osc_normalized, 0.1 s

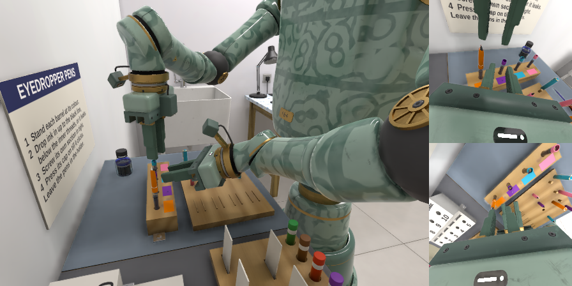R 459 47 169, 1 -1 -100, -47 -88 0, 22. L 433 35 105, 82 -46 -34, -49 -87 1, 24. Base. Camera 451 496 367, -23 -89 -39, -97 25 0

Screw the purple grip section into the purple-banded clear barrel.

[-0.034, -0.064, -0.002, 0.000, -0.004, 0.331, 0.60, 0.029, -0.025, -0.038, 0.000, 0.003, -0.018, 0.57, 0.000, 0.000, 0.000]
